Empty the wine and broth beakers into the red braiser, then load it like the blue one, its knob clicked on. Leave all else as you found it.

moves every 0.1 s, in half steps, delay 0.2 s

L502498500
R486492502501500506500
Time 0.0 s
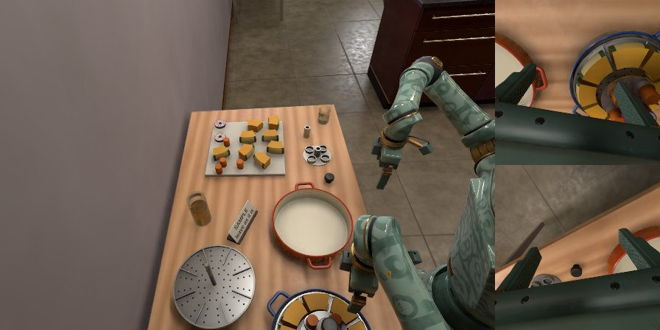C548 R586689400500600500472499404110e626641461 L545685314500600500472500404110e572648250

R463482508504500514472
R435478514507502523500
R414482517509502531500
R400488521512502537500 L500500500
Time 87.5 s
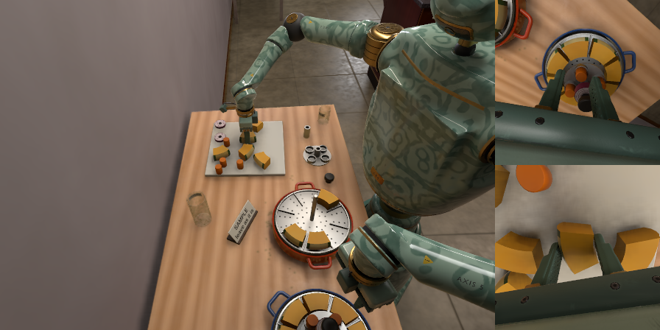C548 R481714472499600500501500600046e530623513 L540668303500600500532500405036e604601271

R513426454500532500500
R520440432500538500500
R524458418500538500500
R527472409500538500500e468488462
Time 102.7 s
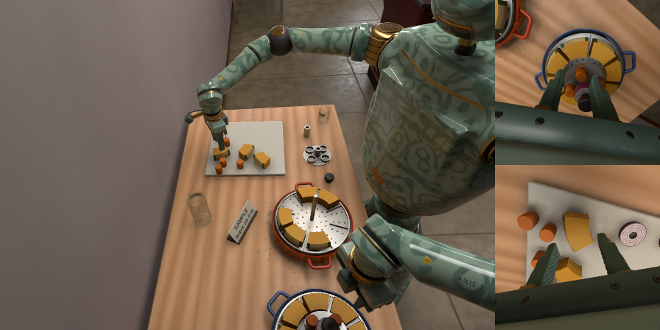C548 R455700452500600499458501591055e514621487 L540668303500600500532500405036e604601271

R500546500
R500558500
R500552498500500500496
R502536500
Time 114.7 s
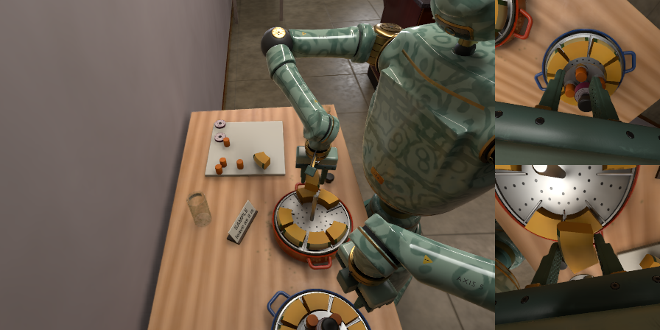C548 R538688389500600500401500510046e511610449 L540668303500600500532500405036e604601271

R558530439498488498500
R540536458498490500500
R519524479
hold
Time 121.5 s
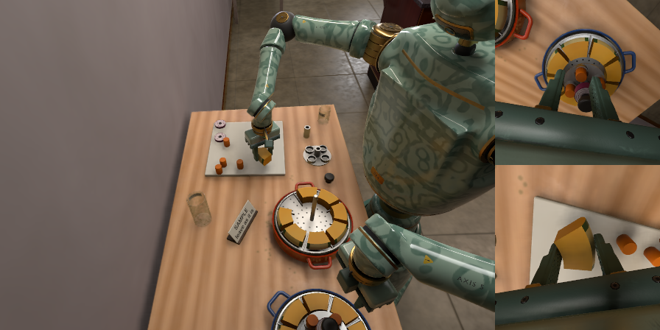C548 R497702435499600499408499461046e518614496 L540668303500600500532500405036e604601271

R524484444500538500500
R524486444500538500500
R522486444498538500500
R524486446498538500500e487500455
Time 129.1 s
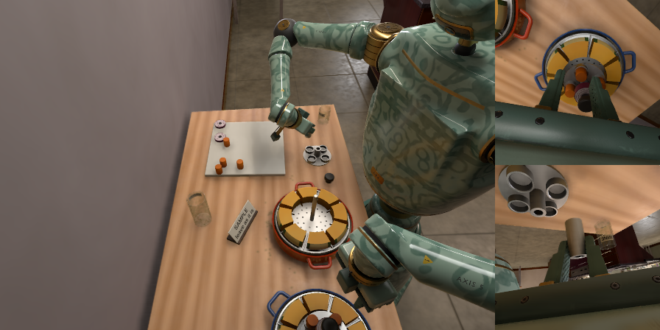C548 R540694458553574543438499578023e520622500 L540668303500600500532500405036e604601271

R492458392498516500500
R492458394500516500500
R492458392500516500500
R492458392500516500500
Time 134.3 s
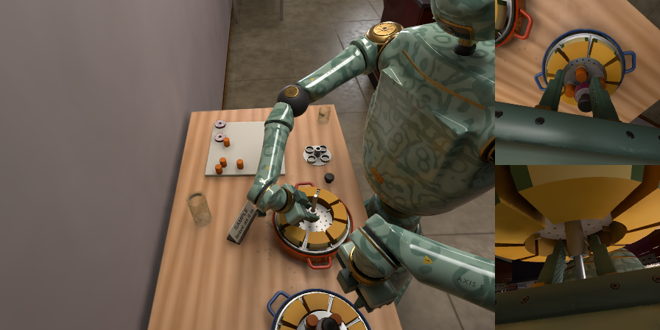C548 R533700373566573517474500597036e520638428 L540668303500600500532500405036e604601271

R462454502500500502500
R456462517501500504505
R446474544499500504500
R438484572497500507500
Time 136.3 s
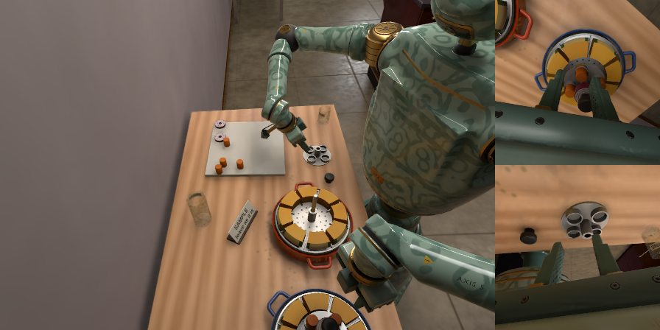C548 R537698444548587513475500597041e524628504 L540668303500600500532500405036e604601271

R529512518
R509504507
hold
hold
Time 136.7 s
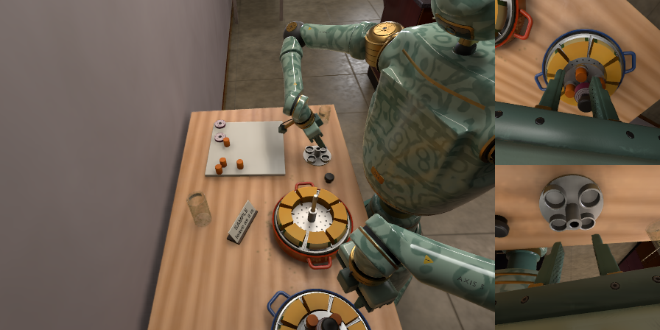C548 R549702451545588512475500597041e530629512 L540668303500600500532500405036e604601271

R500522500
R500544500
R500552500
R500546500500500500493
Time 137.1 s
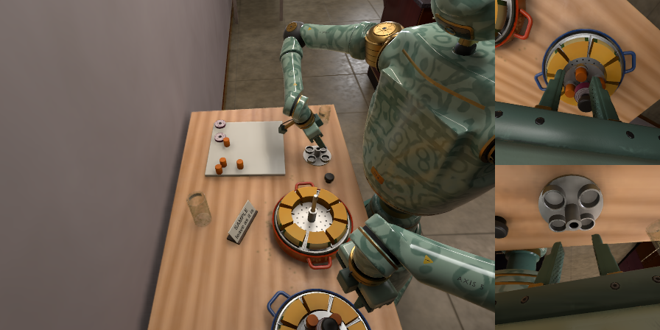C548 R549704451546588512475500597041e530630512 L540668303500600500532500405036e604601271

R500534500
R500520500498500500493
R500508500
R502502500500500500493
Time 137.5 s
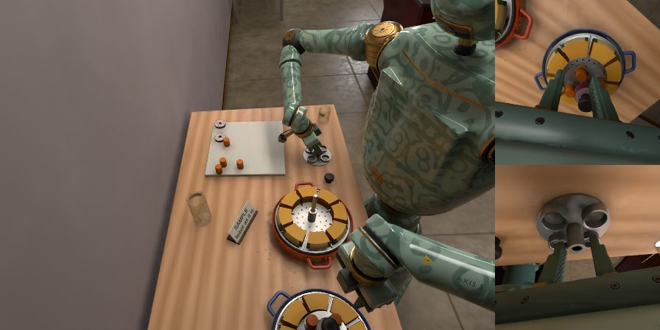C548 R549714451546588512475500597027e530635510 L540668303500600500532500405036e604601271

hold
R500498500500500500493
hold
hold
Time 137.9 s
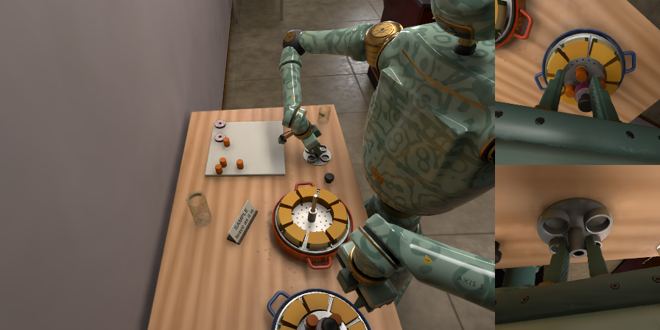C548 R549715451546588512475500597024e530635510 L540668303500600500532500405036e604601271

R502476500500502500490
R499452496
R496436476500510500500
R493430453500516500500
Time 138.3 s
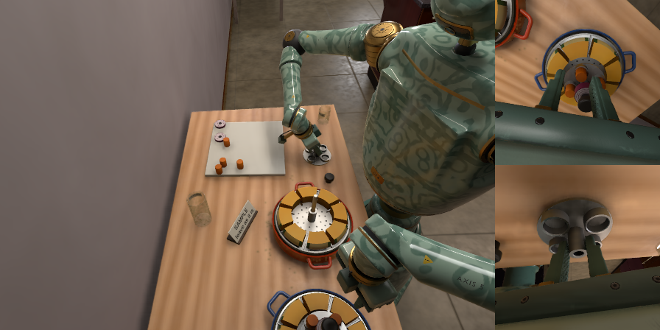C548 R549713451546588512475500597024e530635510 L540668303500600500532500405036e604601271

R488430431500520500500
R484434419500522498500
R483436414500524498500e462490449
R483438414500524500500e463488445
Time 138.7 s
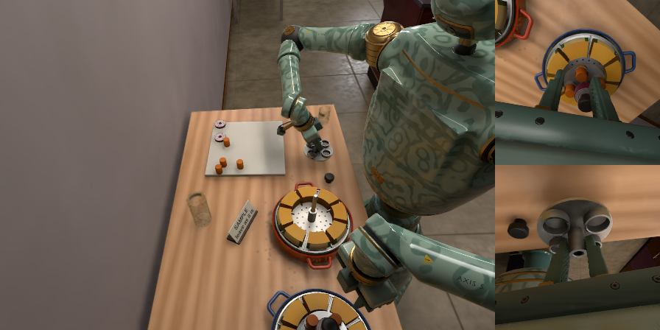C548 R547699442547588507485500599023e527631508 L540668303500600500532500405036e604601271

R483440412500524500500e465490443
R483440412500524500500
R483442412500524500500
R482440410498524500500
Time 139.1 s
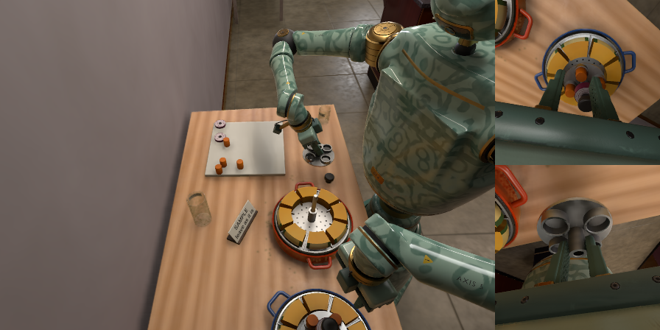C548 R543686424548588499502500600023e519629496 L540668303500600500532500405036e604601271

R482442410498524500500
R482442410498524500500
R482444410500524500500
R480448408500524500500
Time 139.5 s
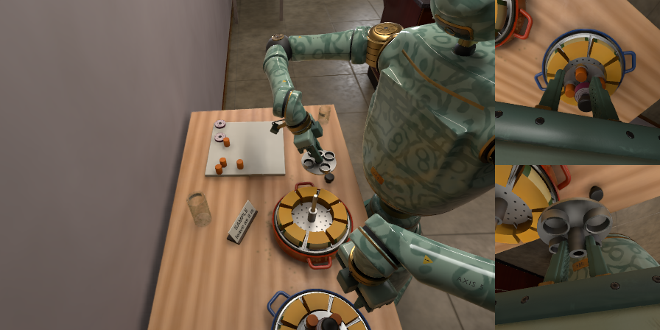C548 R539674405547588491520500598023e513627483 L540668303500600500532500405036e604601271

R480456404498524500500
R480466406498522500500
R482488422498518500500
R487514441498516502500
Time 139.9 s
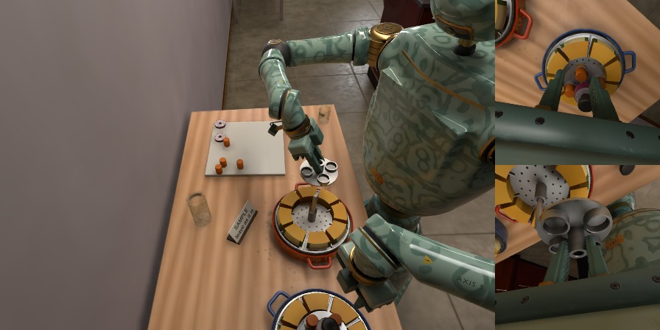C548 R535663385545588483536500593023e510624467 L540668303500600500532500405036e604601271

R493538467498514502500
R496546486498510500500
R498532498
R500512502
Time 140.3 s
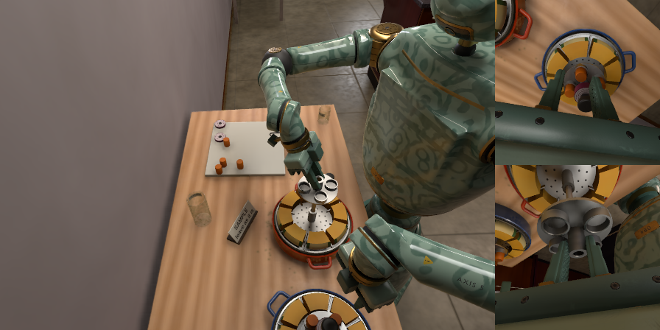C548 R533664372543588477547500588023e510625457 L540668303500600500532500405036e604601271

hold
hold
R500500502
R498504502
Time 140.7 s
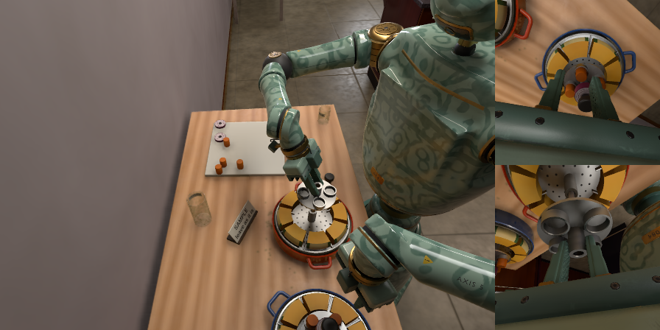C548 R532669372542587476549501587023e510628457 L540668303500600500532500405036e604601271

R498508502
R500508502502500500500
R500508502
R500510502
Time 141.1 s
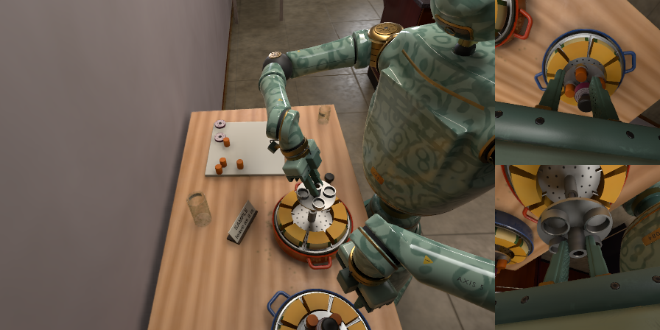C548 R532670372542587476549501587023e510628458 L540668303500600500532500405036e604601271

R500510502
hold
hold
hold
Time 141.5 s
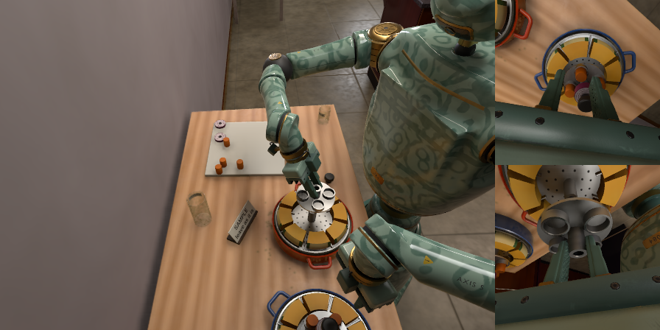C548 R532672372542587477549500587023e510629458 L540668303500600500532500405036e604601271

R502520502
R502540502
R502552500498500500500
R500552500
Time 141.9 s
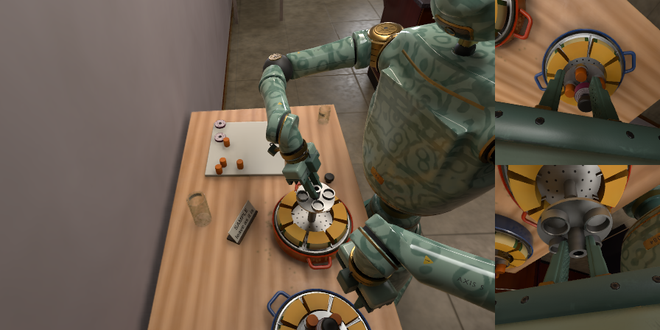C548 R532674372542588477549500587023e511630458 L540668303500600500532500405036e604601271

R500548502
R502542502
R502530500
R500520500
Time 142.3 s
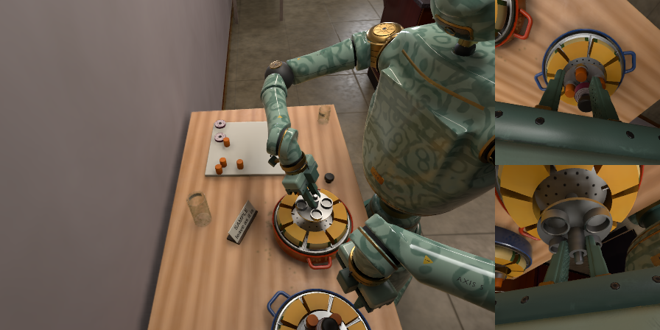C548 R532685372542587476549501587023e512636458 L540668303500600500532500405036e604601271

hold
R500502502500498502500
hold
hold
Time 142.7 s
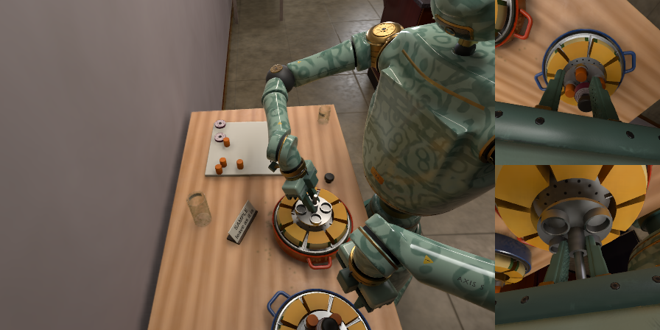C548 R532689372542587476549501587024e513639458 L540668303500600500532500405036e604601271

R500502502500500500513
R500500502
hold
R502492500
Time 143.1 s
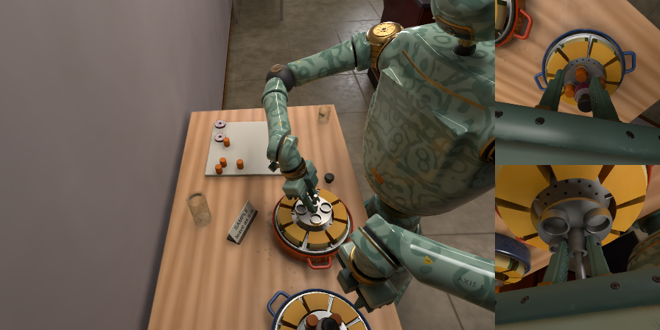C548 R532689372542587476548501588037e513639458 L540668303500600500532500405036e604601271

R502474500
R498456502
R490454512503500504500
R478464526503502508504
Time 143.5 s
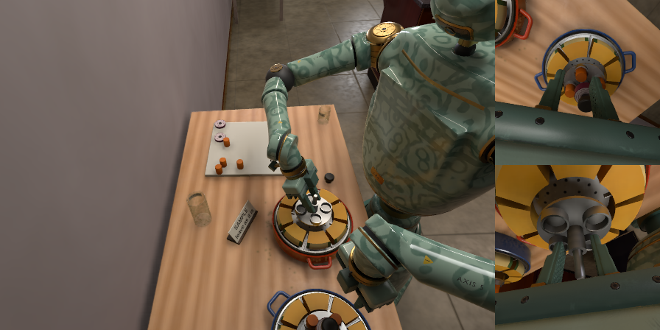C548 R532686372542588476548501588036e512636458 L540668303500600500532500405036e604601271

R458482547505502509500
R441500567508500511500
R433512577508500515500
R429518579508500515500
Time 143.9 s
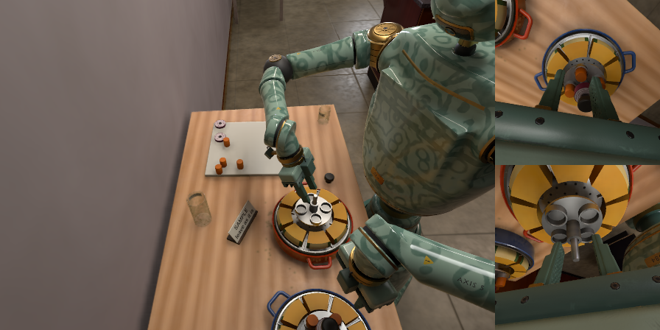C548 R527680377538590478549501587040e511631462 L540668303500600500532500405036e604601271

R429520579508502515500
R429522579508502515500
R429524579509500517500
R429524579511500517500
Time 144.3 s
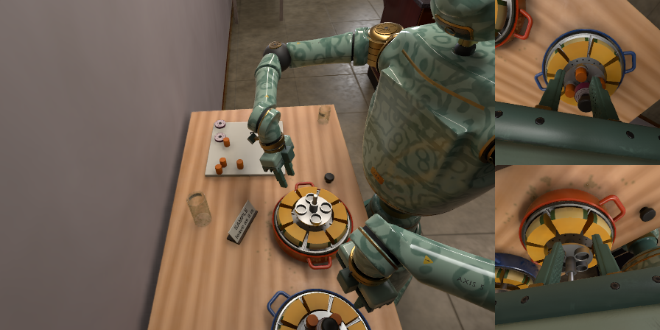C548 R511684396527595483550501587040e512627477 L540668303500600500532500405036e604601271

R431524579510502515500
R431526579510502515500
R431528579509500517500
R429528577509500517500
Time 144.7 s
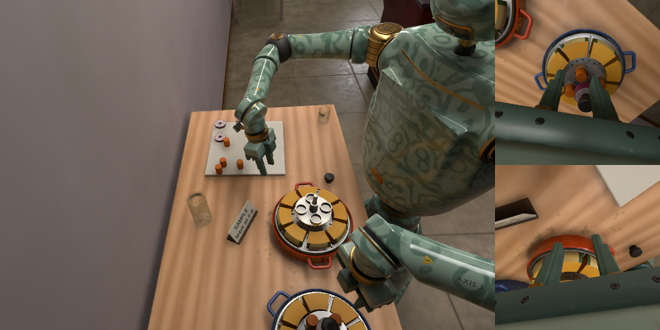C548 R496690413516598490550501587040e514625486 L540668303500600500532500405036e604601271

R431530577508502515500
R436532572508502515500
R448530560508500513500
R462526544505500509500
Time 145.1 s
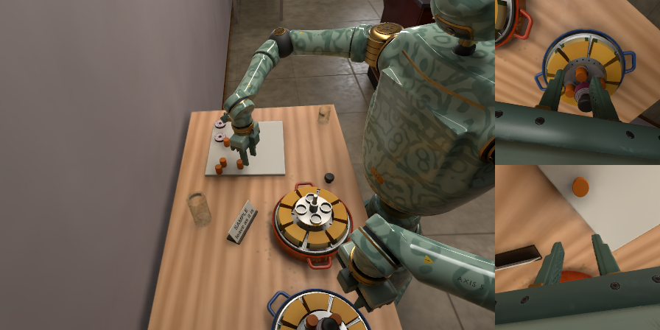C548 R483695427507600495551501586040e516625491 L540668303500600500532500405036e604601271

R479516523503500506500
hold
hold
hold
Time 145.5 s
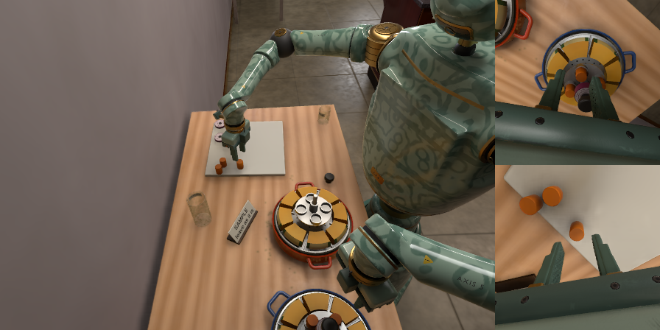C548 R474701437500600499551501586040e517626493 L540668303500600500532500405036e604601271

hold
hold
R502500498
hold
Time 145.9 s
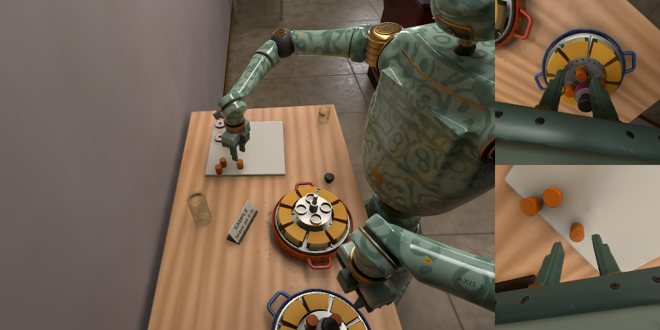C548 R474701437500600499551501586040e517626493 L540668303500600500532500405036e604601271

hold
hold
R500518502502500500497
R498538502
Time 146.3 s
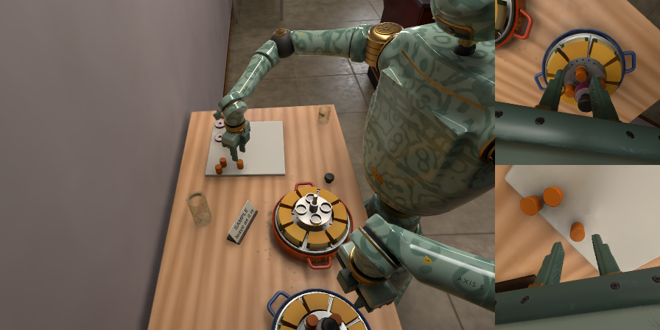C548 R474701436499600499551501586040e517626493 L540668303500600500532500405036e604601271

R498546502500500502497
R500542502500502502500
R502532500500500500497
R500520500500500500500
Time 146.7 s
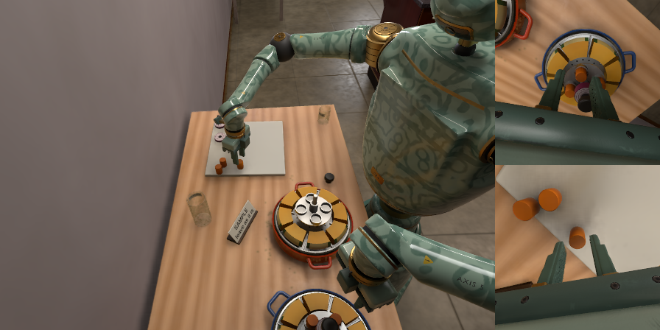C548 R474707437499600499551501586035e517630491 L540668303500600500532500405036e604601271

R500508500500500500497
hold
R500498500500500500497
hold
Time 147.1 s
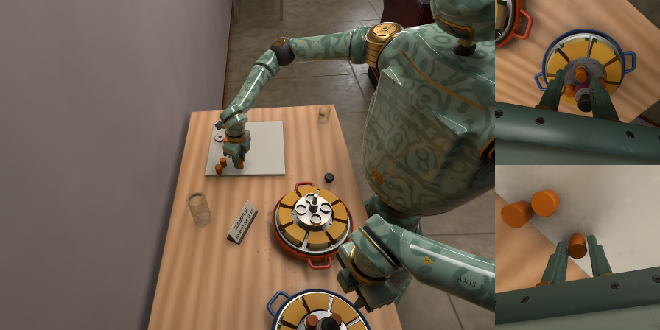C548 R474712437500600500551500586029e517632490 L540668303500600500532500405036e604601271

R502498500500500500497
hold
R500500502500500502497
hold
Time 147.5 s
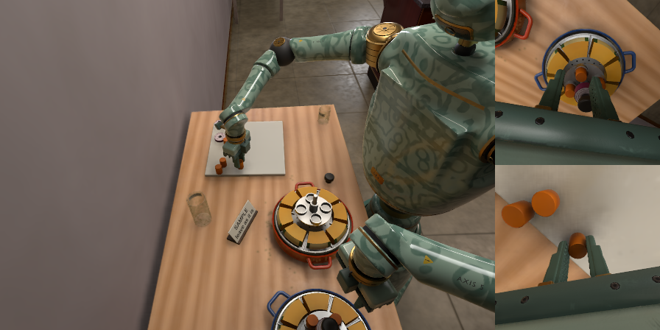C548 R474712437500600500551500586024e517632490 L540668303500600500532500405036e604601271

R502500500500500500500
R502496500
R502474500
R506452497
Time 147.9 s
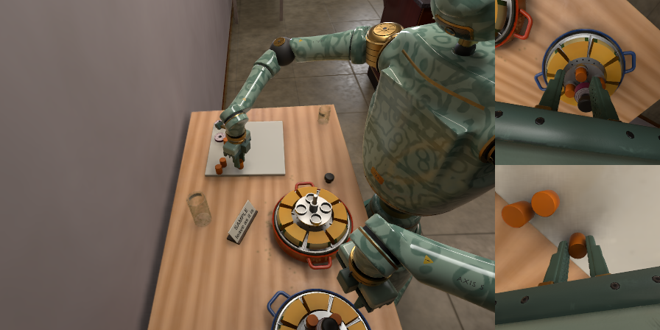C548 R474712437499600500551501586024e517632490 L540668303500600500532500405036e604601271

R526442482
R550444466
R572450455
R587458449
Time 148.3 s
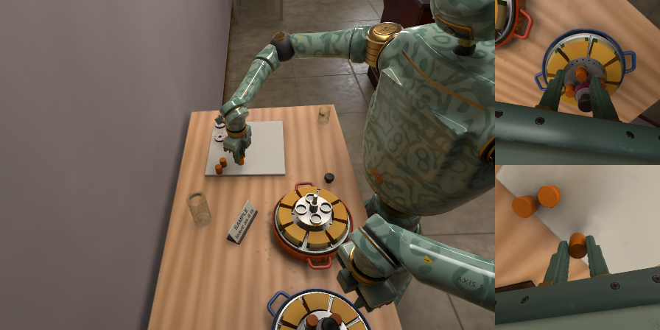C548 R476704435499600500551501586024e517628492 L540668303500600500532500405036e604601271

R595464445
R597466443
R594466441e488488472
R594466439500498498500e484488458
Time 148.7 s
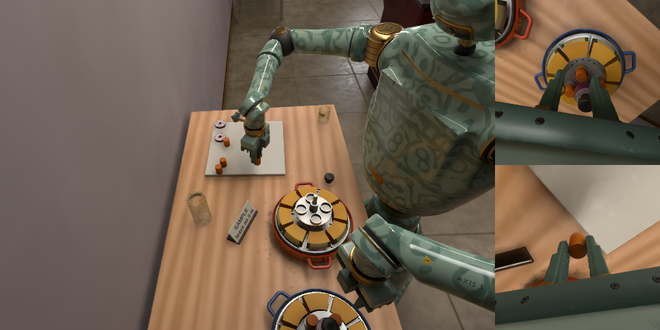C548 R493695425499600500551501586024e516625492 L540668303500600500532500405036e604601271

R594468436e482494446
R591468432e480496436
R586468428
R584470425
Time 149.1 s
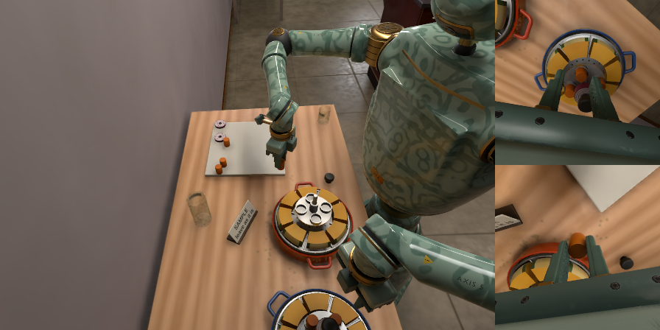C548 R515687410499600500550501587024e512622480 L540668303500600500532500405036e604601271

R579470417
R570472415
R559476406
R548484404498498500500
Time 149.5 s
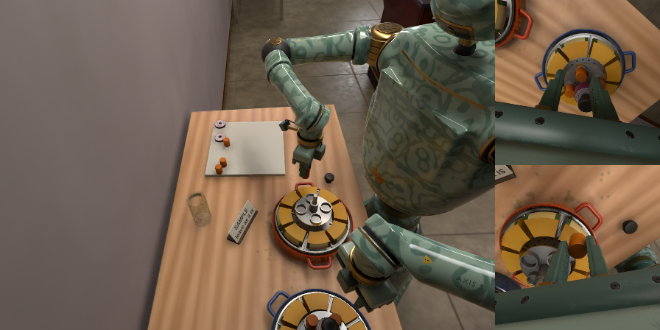C548 R530682396499600500550500586024e510622466 L540668303500600500532500405036e604601271

R530498417
R515514437
R505534465
R500544488
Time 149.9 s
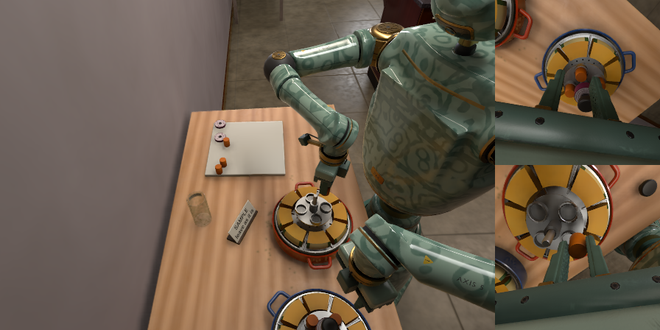C548 R540679377499600500549500587024e511621444 L540668303500600500532500405036e604601271

R498530500
hold
R500500502
hold
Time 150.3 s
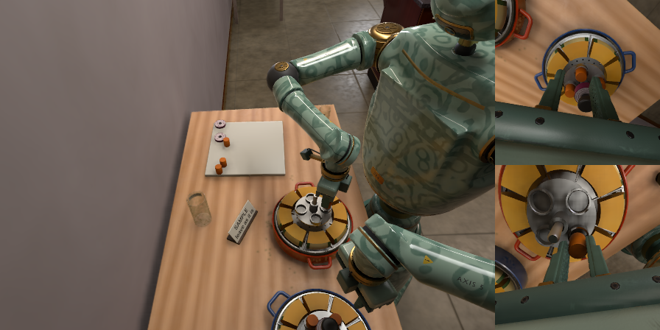C548 R540686373500600500549500587024e513626440 L540668303500600500532500405036e604601271

hold
hold
hold
hold
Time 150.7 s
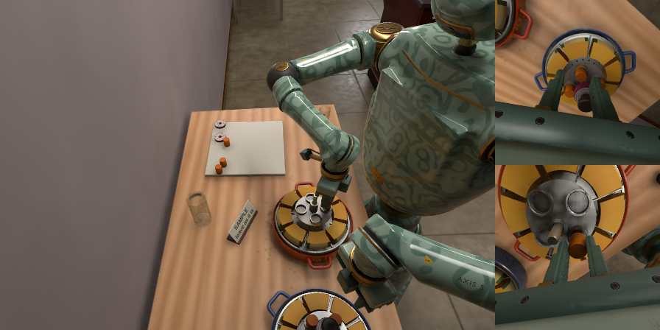C548 R540686373499600500549501587024e513626440 L540668303500600500532500405036e604601271

hold
R500502502
R500506502
R500508502
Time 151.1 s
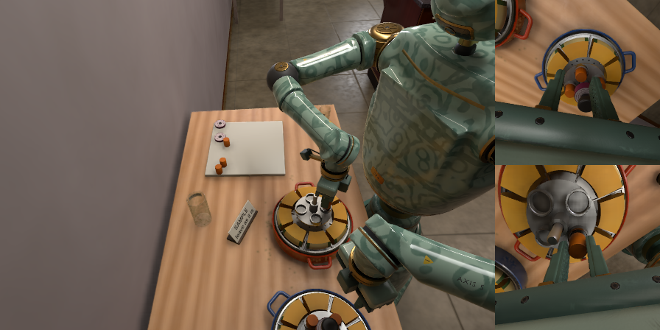C548 R540686373499600499549501587024e513626440 L540668303500600500532500405036e604601271

R500508502
R500510502
R500510502
R500510502
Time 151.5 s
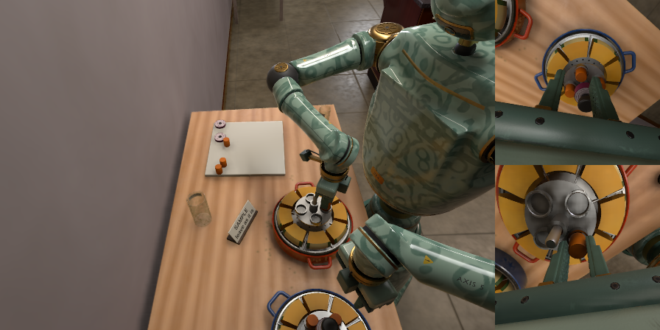C548 R540687373500600499549501587024e513627440 L540668303500600500532500405036e604601271

R500510500
R502508500
hold
R500500500
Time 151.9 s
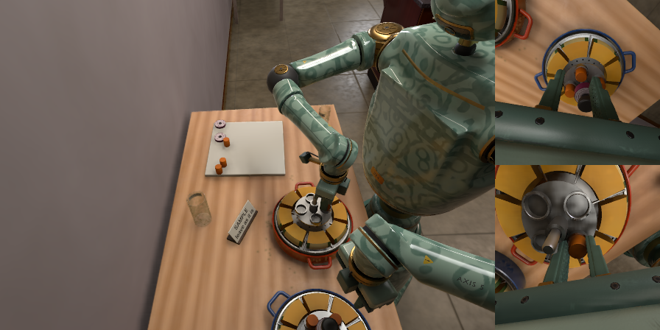C548 R540690373499600499549501587024e513628440 L540668303500600500532500405036e604601271

hold
hold
hold
R502500502
